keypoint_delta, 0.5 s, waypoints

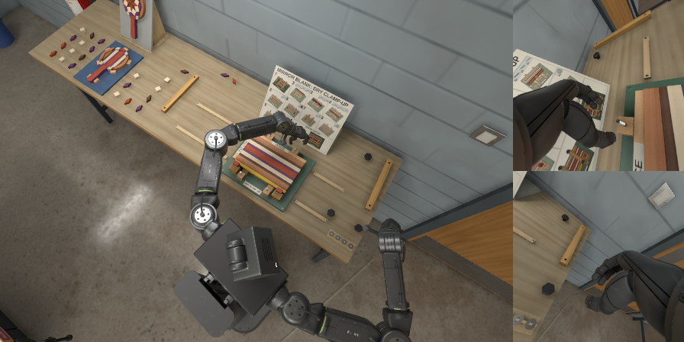R 482 1124 232, -1 100 0, 69 1 72, 27, tips 12 20 104, 20 59 105, 5 59 105, -8 34 56, -18 33 50. L 195 1233 679, 0 100 0, -100 0 -9, 49, tips 13 -8 104, 20 -70 105, 6 -70 105, -8 -34 55, -18 -33 50. Base. Camera 1355, 0 92 39, 100 0 0

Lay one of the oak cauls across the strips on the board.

R501501500503499504497499497t500500500r500500500l500500500 L501500500495501500504501501t500500500i500500500m500500500r500500500l500500499 B567511326
